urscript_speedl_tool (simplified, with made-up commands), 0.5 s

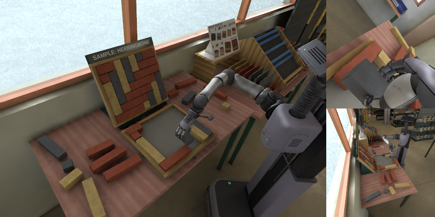R 164 800 696, 0 100 0, -75 0 -67, 42, tips 12 12 105, 18 67 105, 4 67 105, -11 67 102. Base. Camera 1720, 4 66 75, 100 -6 0

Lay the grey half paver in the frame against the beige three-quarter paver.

speedl(in_tool([0.000, 0.000, 0.000, 0.00, 0.00, 0.00]), a=5)
rq_move(168)
set_thumb([0.000, 0.000, 0.000])
set_index([0.000, 0.000, 0.000])
set_middle([0.000, 0.000, 0.000])
set_ring([0.000, 0.000, 0.000])
set_base([-0.083, -0.087, 0.046])
